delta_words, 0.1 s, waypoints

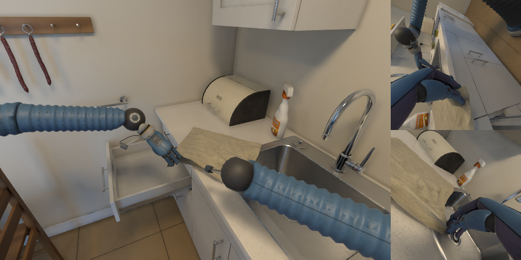R 185 523 484, 13 97 21, 60 -24 76, 0, tips 16 38 143, 24 50 144, 5 45 141, -11 42 137. L -103 527 624, 31 89 34, -72 -1 70, 0, tips 13 -38 144, 23 -49 142, 6 -52 142, -10 -53 138. Camera 1457, 0 51 86, 100 0 0

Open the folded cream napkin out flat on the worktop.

R right 1 down 1 away 1 tipnear 3 cw 5 tipleft 2 open 1t500510499i498492496m500498499r500500500 L left 1 down 3 away 1 tipnear 3 cw 6 tipleft 3 open 1t503486498i498507497m500505498r500505498
